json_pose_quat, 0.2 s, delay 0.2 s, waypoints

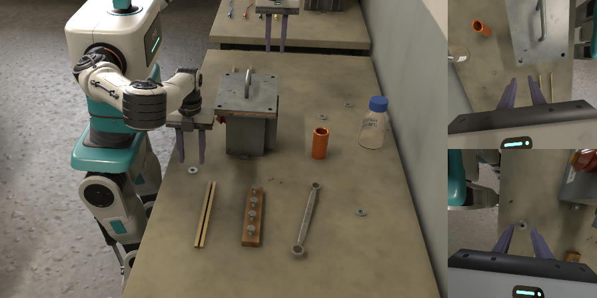R 276 -194 934, 0 0 -100, 100 -2 0, 47. L 500 125 1146, 0 0 -100, -100 2 0, 31. Base. Camera 484 -1299 1784, -8 80 -59, 99 10 0
{"right": {"position": [0.276, -0.194, 0.934], "rotation": [0.001, -0.714, -0.700, 0.001], "gripper": 0.047}, "left": {"position": [0.500, 0.125, 1.146], "rotation": [0.001, -0.699, 0.715, -0.001], "gripper": 0.031}, "base": [0.000, 0.000, 0.000]}

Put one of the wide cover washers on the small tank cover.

{"right": {"position": [0.276, -0.194, 0.911], "rotation": [-0.001, -0.715, -0.700, -0.001]}, "left": {"rotation": [-0.001, -0.701, 0.713, -0.001]}}
